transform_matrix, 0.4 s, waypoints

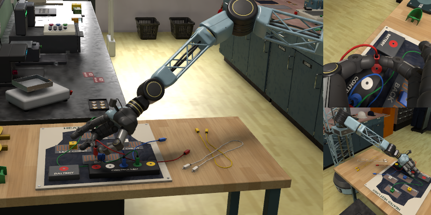R 1056 43 958, 72 42 -55, 50 -86 -1, 6, tips 0 -16 158, 30 93 177, 0 13 161, -30 94 177. Base. Camera 1180 1562 1701, -20 -91 -36, -98 20 4
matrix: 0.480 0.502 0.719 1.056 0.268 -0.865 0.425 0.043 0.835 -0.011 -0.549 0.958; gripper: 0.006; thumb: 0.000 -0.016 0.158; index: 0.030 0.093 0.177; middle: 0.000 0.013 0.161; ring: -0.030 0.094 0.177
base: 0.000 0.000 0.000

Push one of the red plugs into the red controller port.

matrix: 0.498 0.502 0.708 1.054 0.259 -0.865 0.431 0.041 0.828 -0.031 -0.560 0.937; gripper: 0.000; thumb: 0.000 -0.010 0.155; index: 0.030 0.093 0.178; middle: 0.000 0.001 0.155
